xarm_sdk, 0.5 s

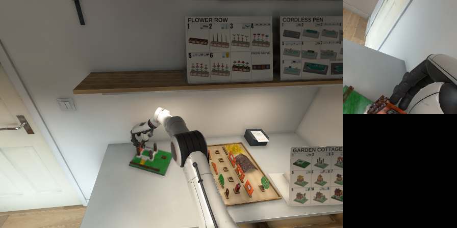R 808 286 88, 3 7 -100, 41 91 7, 14, tips 21 49 177, 34 83 178, 10 84 178, -14 59 84, -31 56 77. Base. Camera 32 150 823, 84 -7 -54, -9 -100 0
arm.set_servo_cartesian([808.5, 286.2, 87.8, 175.8, -0.3, 155.5])
arm.set_gripper_position(85)
arm.move_thumb(21.2, 49.0, 176.6)
arm.move_index(33.7, 83.4, 178.2)
arm.move_middle(9.5, 84.3, 177.7)
arm.move_ring(-14.1, 59.0, 84.0)
arm.move_little(-30.7, 55.8, 76.7)
base.move(0.0, 0.0, 0.0)

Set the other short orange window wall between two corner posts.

arm.set_servo_cartesian([807.8, 284.9, 109.4, 175.8, -0.3, 155.5])
arm.set_gripper_position(90)
arm.move_thumb(21.3, 48.2, 176.6)
arm.move_index(33.7, 84.0, 178.3)
arm.move_middle(9.5, 84.7, 177.8)
arm.move_ring(-14.1, 57.5, 92.4)
arm.move_little(-30.2, 56.0, 81.4)
base.move(0.0, -0.1, 0.0)
